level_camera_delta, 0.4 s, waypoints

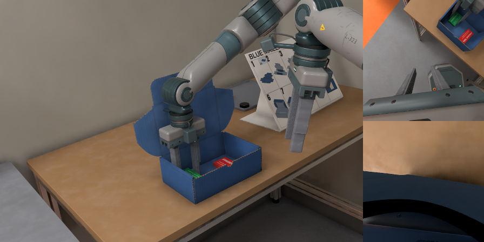R -44 603 1036, 0 100 0, 81 0 58, 53. L 198 389 774, -17 98 1, 8 0 100, 50. Base. Camera 1402, -4 38 92, 99 10 0

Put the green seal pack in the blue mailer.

R500501500500500500517 L500500500 B500500500
